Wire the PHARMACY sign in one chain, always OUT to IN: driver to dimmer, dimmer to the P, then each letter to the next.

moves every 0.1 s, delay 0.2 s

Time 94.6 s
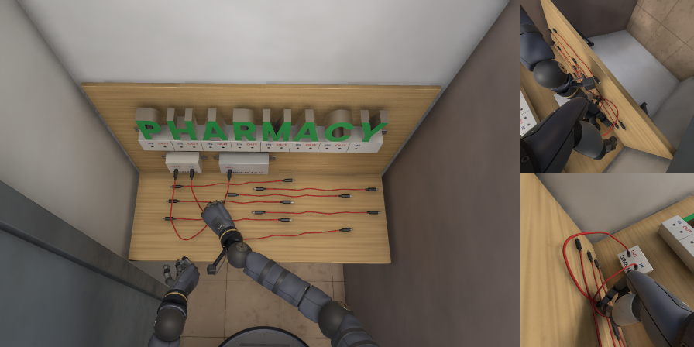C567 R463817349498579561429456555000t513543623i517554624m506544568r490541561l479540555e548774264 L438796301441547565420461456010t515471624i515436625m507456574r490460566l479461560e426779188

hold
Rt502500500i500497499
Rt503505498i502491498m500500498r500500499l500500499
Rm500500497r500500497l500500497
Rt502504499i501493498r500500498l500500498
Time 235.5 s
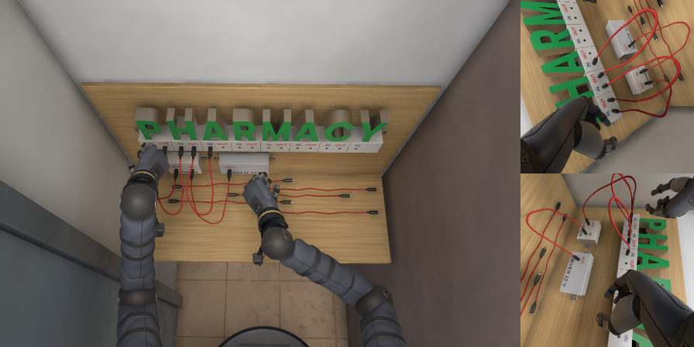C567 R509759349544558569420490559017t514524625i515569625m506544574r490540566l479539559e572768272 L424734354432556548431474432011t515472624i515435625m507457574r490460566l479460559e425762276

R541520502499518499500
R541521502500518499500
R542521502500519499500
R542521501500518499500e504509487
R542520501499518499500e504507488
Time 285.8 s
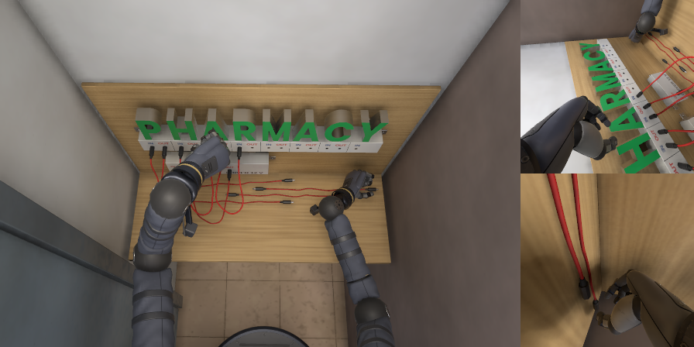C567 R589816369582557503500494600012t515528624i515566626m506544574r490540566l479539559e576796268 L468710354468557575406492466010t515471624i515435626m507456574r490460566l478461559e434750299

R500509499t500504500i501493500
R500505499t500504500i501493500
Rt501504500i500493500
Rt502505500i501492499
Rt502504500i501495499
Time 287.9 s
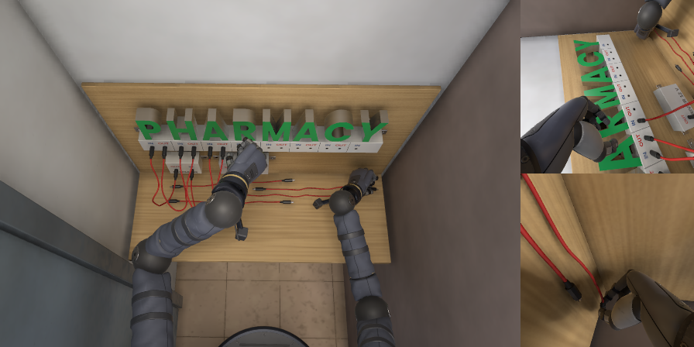C567 R589814369563578499506496600002t514533624i517556626m506544563r490541557l478541552e579793270 L491727357460556572413501451016t515475624i515431625m507456574r490460566l478461559e435752299

R501495500500503514500 L528544507503491496500
R500497500500503511500 L520548507503490497500
R501498500500502508500 L512551507502490498500
L504552507501490498500
L499552507501489499500
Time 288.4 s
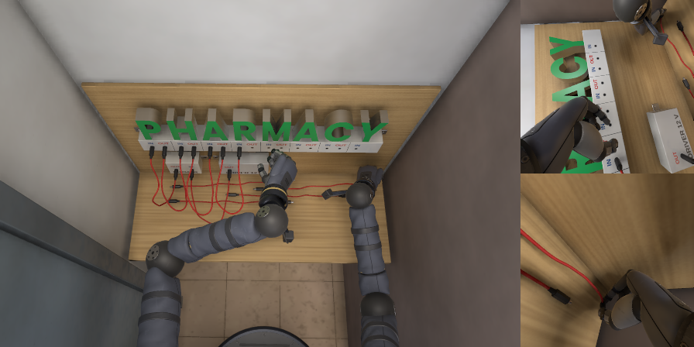C567 R589812369541591495512500599002t514533624i517555626m506545563r490542556l478542551e579792272 L506751360451556567424510436016t515475624i515431625m507456574r490460566l478461559e443762297

L497552507500488500500
L497553508499487500500e511518491
R500500500 L498553508499486500500e516515492
L498553508499485500500
L499552507499484500500
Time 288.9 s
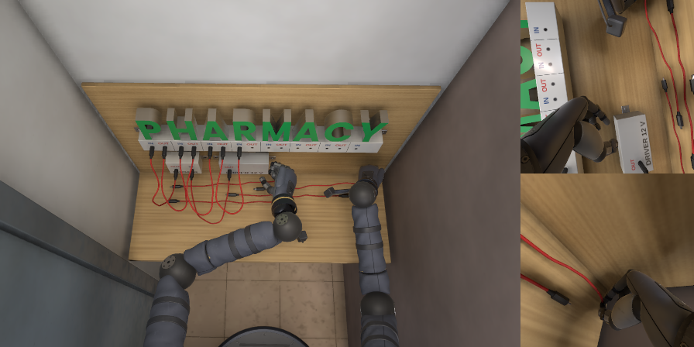C567 R589812369539592495513500599002t514533624i517555626m506545563r490542556l478542551e579792272 L505780364438556554440510421016t515475624i515431625m507456574r490460566l478461559e449773292

L499551507498484501500e527501496
L499547507498486501500e525490502
L498539507499487500500e525488503
L498529505499490500500e523490501
L498520503499493500500e517492500
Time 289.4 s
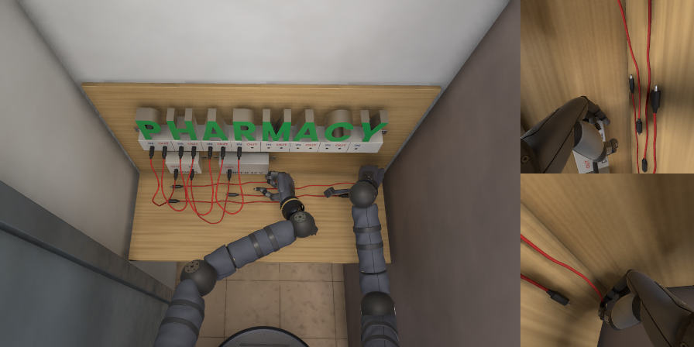C567 R589812369539592495513500599002t514533624i517555626m506545563r490542556l478542551e579792272 L504807367424557533465507407016t515475624i515431625m507456574r490460566l478461559e464773290

L499510501
hold
hold
hold
L498506502500499500500t500495500i500505500e503497501
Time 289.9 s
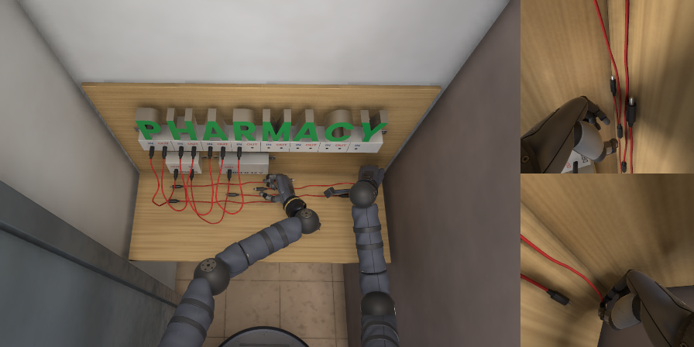C567 R589812369539592495513500599002t514533624i517555626m506545563r490542556l478542551e579792272 L503815368422557525473506404016t515475624i515431625m507456574r490460566l478461559e468771290

L496512503500498500500e506496500
L497511502500498500500i500506500e506498499
L499508500t500496500i500506500e506501499
L500504500500499500500i501506500
Lt500497500i501506500
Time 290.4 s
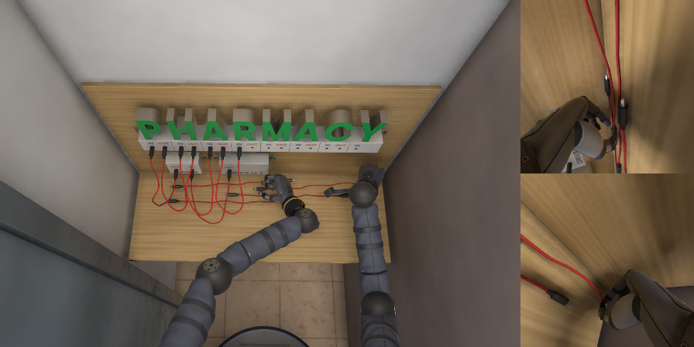C567 R589812369539592495513500599002t514533624i517555626m506545563r490542556l478542551e579792272 L502819369421557524475506403009t515470624i515436626m507456574r490460566l478461559e471770289

L500500500t501496500i501506500
Li500506500
Lt501500500i500502499
Lt501496499i501506498m500500499
Lt501491497i502510496m500500497r500500497l501500498
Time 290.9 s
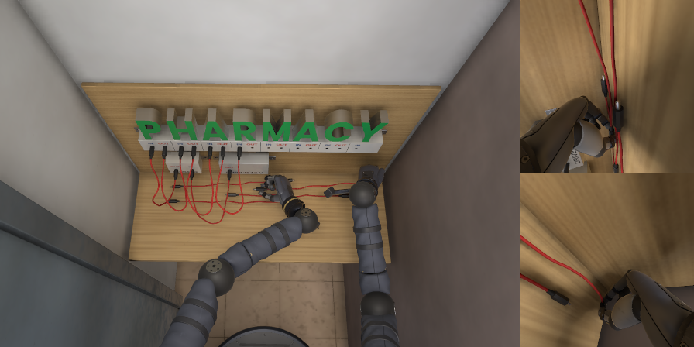C567 R589812369539592495513500599002t514533624i517555626m506545563r490542556l478542551e579792272 L502820369421557523476506403003t515467625i516443627m507456574r490460566l478461559e472770289

hold
Lt501492498i501507498m500500497l501499497
Lt501494499i501505499m500500497r500500497
L500499499t501493498i501507498m500500497l500500498
L502492497t501492498i501508497m500500497r500500497l500500498
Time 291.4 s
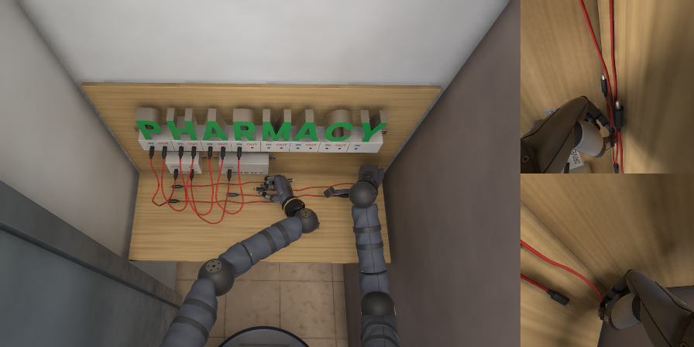C567 R589812369539592495513500599002t514533624i517555626m506545563r490542556l478542551e579792272 L502820369421557523476506403002t515467624i516444626m507456571r490460563l479460557e471770289

L504483493500501500500t501491498i501509497m500500497r500500497l500500498
L504471488498505502500t501490497m500500497l500499498
R499499499500499500500 L501463484497509504500m500500497r500499497l500499498
R492496498499496499500 L498458482496513505500t502489497i502510497m500500497l500499498e464488513
R485492497498493497500 L495457481495515506500t502488497i502512496m500500497l500499498e464484513
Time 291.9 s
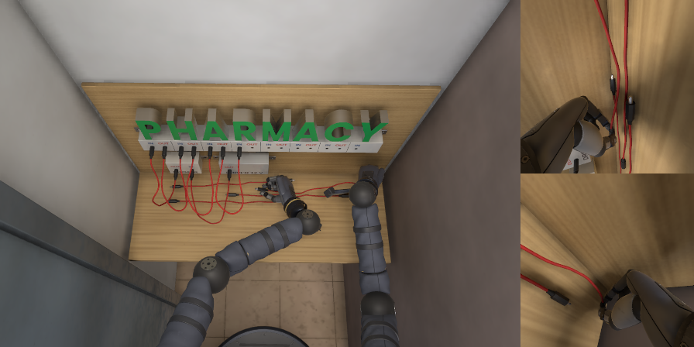C567 R589812369539592495512500599002t514533624i517555626m506545563r490542556l478542551e579792272 L504810365421556526471504404002t515467624i516445626m507456566r490460559l478459553e463768292

R476487496498489495500 L494458483494516507500t502486496i502514495m500499498r500499499e467482511
R470483494498486494500 L495460485494516507500t502484495i502515494r500499499e472481509
R467480492497484494500 L496462489494516507500t502482494i503516493
R466478492497483494500 L497465493494515507500t503480493i504518492r500499499
R467476493498483493500 L497468498494515506500
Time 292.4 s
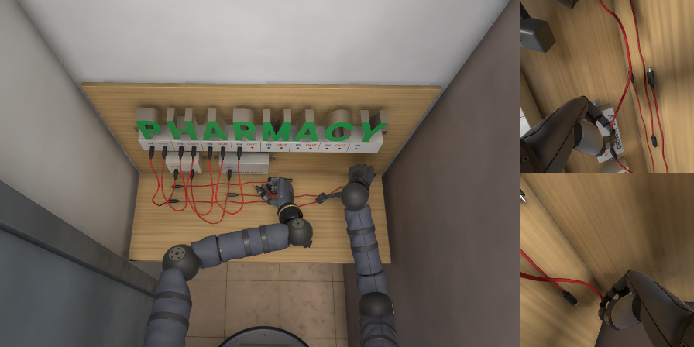C567 R578806367546589500494503600002t514533624i517555626m506545563r490542556l478542551e578792272 L502788357426550544445491417002t515467624i516445626m507455563r490458557l478458551e446759298

R470474493498484493500 L498471501494515506500t503486495i499512495r500499499
R475474493498486494500 L498476503495514506500t507493498i490507497m500500499
R481476493499488495500 L499481504496512505500t510497500i491507497
R488481494500491497500 L499486504497509503500t510494499i498509497
R492488496499494498500 L500491502498506502500i501508497
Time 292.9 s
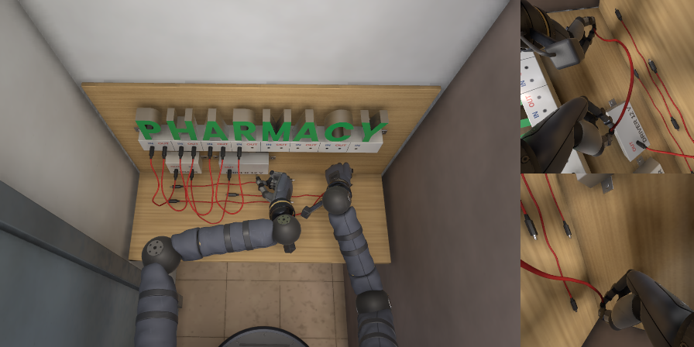C567 R562792363555582512466509593002t514533624i517555626m506545563r490542556l478542551e576789275 L501772357434547558427476437001t511465624i517445626m507455563r490457556l478458551e438750300

R496494498499497499500 L500495501
Lt501489497i501507498m500500501
hold
R500500500500500500500
R500500500 Lt499491497i501509497
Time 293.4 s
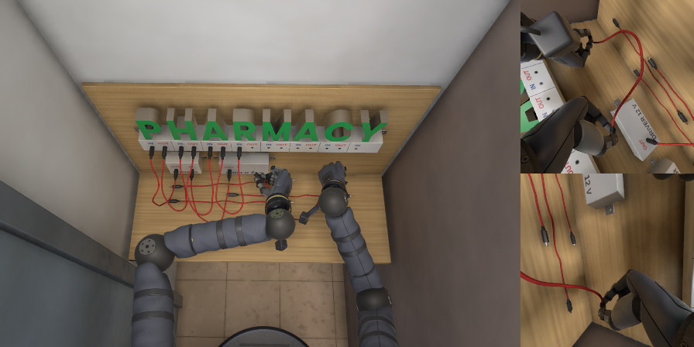C567 R559788362556581516459511590002t514533624i517555626m506545563r490542556l478542551e576788276 L501769358437547562423473443002t518467625i516444626m507455563r490457556l478458551e436748300

hold
Le502514497
Le508531493
Le513538490
Lt500490497i502510496e516538488
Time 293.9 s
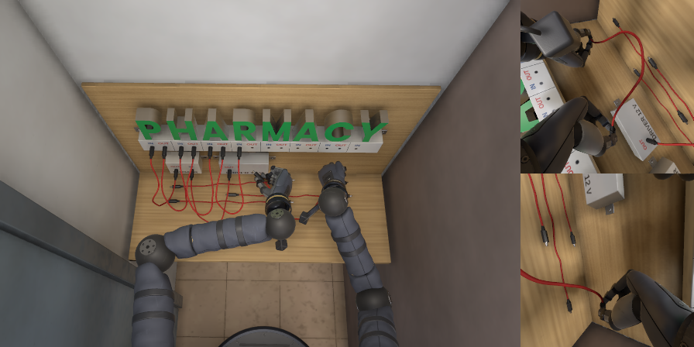C567 R559788362556581516459511590002t514533624i517555626m506545563r490542556l478542551e576788276 L501769358437547562423473443002t517466624i516444626m507455563r490457556l478458551e438755299

L500501499500500500500t500491497i502509497e519537486
Lt500490497e521536484
Lt500491497i501508497e524533483
Lt501489497i501511496e527530481
Lt501491497i501509497e529527480
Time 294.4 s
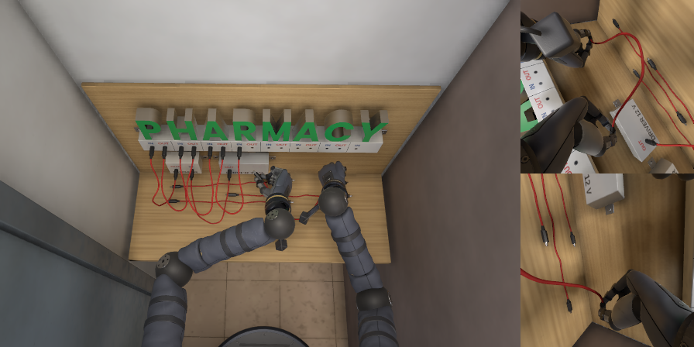C567 R559788362556581516459511590002t514533624i517555626m506545563r490542556l478542551e576788276 L501769358438548562423473443002t516466624i517444626m507455563r490457556l478458551e448774291

Lt502489497i502510497e522518485
Lt502487496i502512496
Lt501491497i501509497
hold
hold
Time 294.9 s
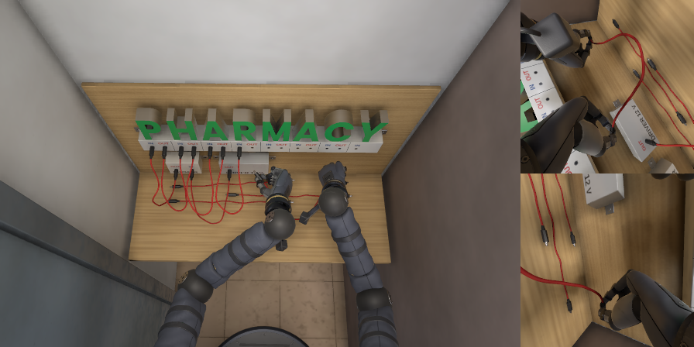C567 R559788362556581516459511590002t514533624i517555626m506545563r490542556l478542551e576788276 L501769358437547562423473443001t515466624i516445626m507455563r490457556l478458551e457782285

L500500500
R500498500 L500499500
R498492499500498499500 L500497501499503501500
R496485497501495498500 L500493501497505502500e493491508
R494477494501492497500 L499489502497508503500e487485513
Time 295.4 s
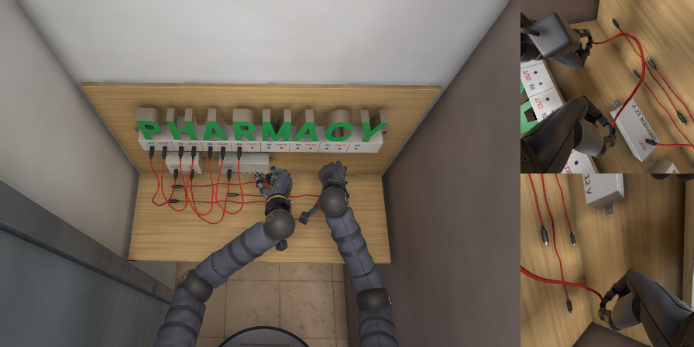C567 R559787362557581517458511590002t514533624i517555626m506545563r490542556l478542551e576788277 L501769358437547562423473443002t515467624i516445626m507455563r490457556l478458551e456782285

R493470492501490496500 L498486502497510504500e483481514
R490462491503487495500 L497482501496513505500e481477515
R489458490504485495500 L496479499495515506500t502490498e479475515
R488460490505484495500 L494479496494516506500e478475513
R487464490505483495500 L493480494494516506500t501490497e477474511
